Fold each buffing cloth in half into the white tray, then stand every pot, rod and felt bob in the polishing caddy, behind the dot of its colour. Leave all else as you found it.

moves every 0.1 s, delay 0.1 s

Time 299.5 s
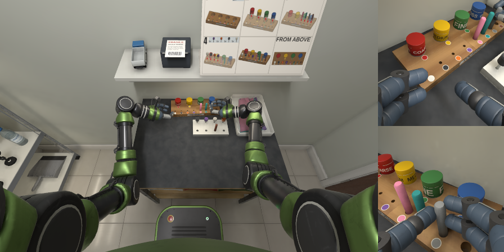C557 R535678401442541570577498564007t500487645i512511646m488511647e564646288 L472668382553562559574500433029t500524645i512478647m488477647e440651277 E500557

hold
Rt500504499i500497499m500497499
Rt500501500i500499500m500499500
Rt500499500i500502500m500502500
Rt500497500i500503500m500503500
Rt500496500i500504500m500504500
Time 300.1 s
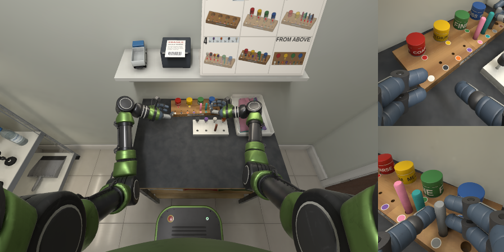C557 R535678401442541570577498564010t500486646i512513646m488512647e564646288 L472668382553562559574500433029t500524645i512478647m488477647e440651277 E500557

Rt500494500i500506500m500507500
Ri500504500
Ri500503500m500504499
hold
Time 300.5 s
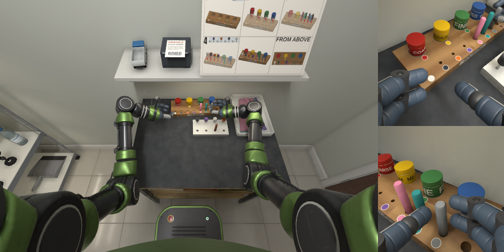C557 R535678401442541570577498564020t500480646i512518646m488518647e564646288 L472668382553562559574500433029t500524645i512478647m488477647e440651277 E500557

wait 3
R501497498
R503495497
R506491494
R508488491
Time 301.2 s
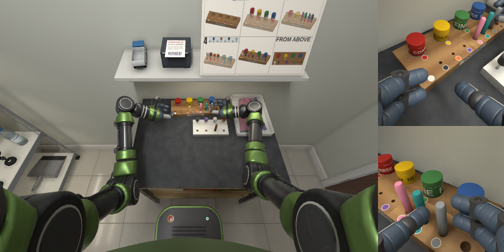C557 R535677400442541571577498564023t500479646i512519646m488519646e564646287 L472668382553562559574500433029t500524645i512478647m488477647e440651277 E500557

R509484485500501501500
R508482480t500499499i500502500m500502500
R507482474500504501500
R505483470499506501500t500499500m500501500
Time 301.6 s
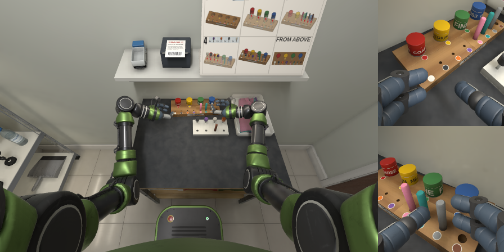C557 R538672395443541571577498563024t500479645i512520646m488520646e564649281 L472668382553562559574500433029t500524645i512478647m488477647e440651277 E500557

R503487467499507502500
R501490466500507502500
R500495465501507502500
R499497465502507501500
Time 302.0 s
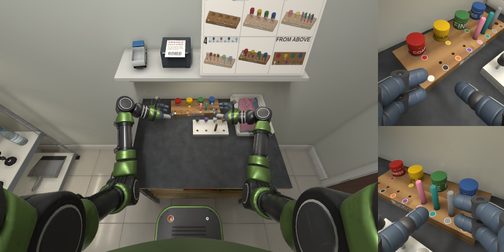C557 R540668385448541575582500557026t500478646i512521647m488521646e561654267 L472668382553562559574500433029t500524645i512478647m488477647e440651277 E500557

R499498464502507501500
R499498464502507501500
R499499465502507501500
R500501466501506501500
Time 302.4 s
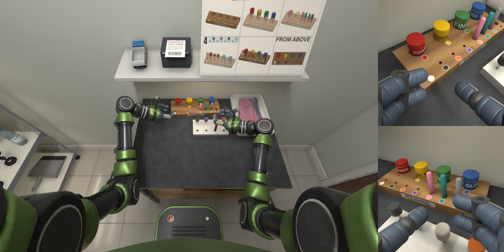C557 R539668373454538580587500549026t500478646i512521647m488521646e557657252 L472668382553562559574500433029t500524645i512478647m488477647e440651277 E500557

R500507468501506501500
R499514470501506500500
R498520477501505500500
R497522487500504500500t500501500
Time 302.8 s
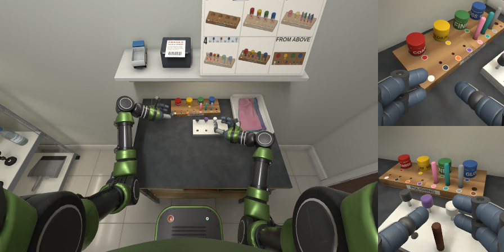C557 R540671362460537584590500543026t500478646i512521647m488521646e553657239 L472668383553562559574500433029t500524645i512478647m488477647e440651278 E500557

R496520499i500499500m500499500
R495517507i500499500m500501500
R495512510t500504499i500497500m500497500
R496507509t500501500i500499500m500499500
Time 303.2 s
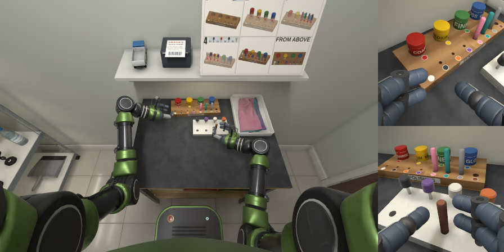C557 R538677362462537585591500540024t500479646i512520646m488521646e553657239 L473668383553562559574500433029t500524645i512478647m488477647e440651278 E500557

hold
R499501502
hold
hold
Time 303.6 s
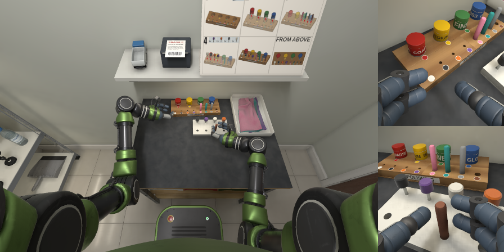C557 R537679364462537585591500540022t500480645i512519647m488519646e554657240 L473668383553562559574500433029t500524645i512478647m488477647e440651278 E500557

hold
Rt500505500i500495500m500495500
hold
Rt500505500i500495500
Rt500505500i500495500m500495500
Rt500505500i500495500m500495500
